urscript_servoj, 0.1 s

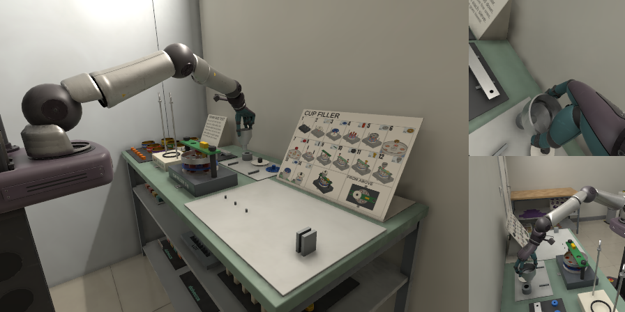R joints 5 72 38 42 -41 37 5, 817 135 150, 1 0 -100, 96 29 1, 75, tips 15 3 125, 24 96 127, 6 90 125, -10 42 56, -22 42 51. Torso joints 687. Base. Camera -37 -737 382, 64 71 -28, 73 -68 -5
servoj([0.0899, 1.2518, 0.6625, 0.7325, -0.7092, 0.6453, 0.0942])
rq_move(55)
set_thumb([0.015, 0.003, 0.125])
set_index([0.024, 0.096, 0.127])
set_middle([0.006, 0.090, 0.125])
set_ring([-0.010, 0.042, 0.056])
set_little([-0.022, 0.042, 0.051])
set_torso([0.687])
set_base([0.000, 0.000, 0.0000])

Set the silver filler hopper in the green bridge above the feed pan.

servoj([0.1705, 1.0283, 0.6448, 1.0796, -0.7394, 0.5673, 0.2472])
rq_move(94)
set_thumb([0.015, 0.021, 0.124])
set_index([0.023, 0.092, 0.127])
set_middle([0.006, 0.077, 0.123])
set_little([-0.021, 0.041, 0.051])
set_base([0.000, 0.000, 0.0002])
